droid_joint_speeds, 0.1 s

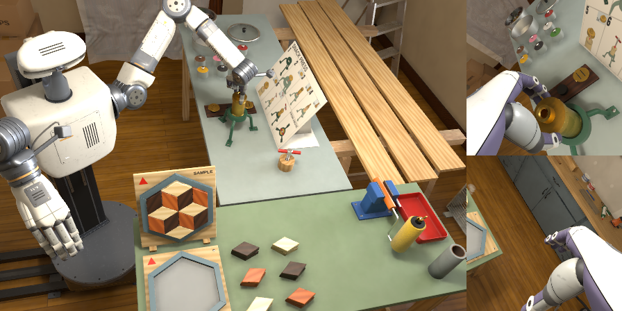R joints 133 42 -87 85 -86 97 -136, 539 -219 1280, 0 0 -100, 100 0 0, 96, tips 15 -12 123, 21 106 124, 4 106 125, -13 107 122, -28 104 102. L joints 15 135 -43 110 102 -87 141, 220 634 1001, 1 1 -100, 84 -55 0, 52, tips 16 -10 124, 24 -78 125, 6 -77 125, -10 -43 55, -22 -42 51. Torso joints 615. Base. Camera 1053 -301 2032, -44 50 -75, 68 73 9

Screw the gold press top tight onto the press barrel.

[0.00, 0.00, 0.00, 0.00, 0.00, 0.00, 0.00, 0.00, 0.000, 0.000, 0.000, 0.000, 0.000, 0.000, 0.000, 0.000, 0.000, 0.000, 0.000, 0.000, 0.000, 0.000, 0.000, 0.88, 0.25, -0.56, 0.59, -0.90, 0.87, -1.60, 0.61, 0.000, 0.000, 0.000, -0.006, -0.012, 0.002, 0.000, -0.011, 0.006, 0.000, 0.000, 0.000, 0.000, 0.000, 0.000, 0.001, 0.000, 0.000, 0.00]
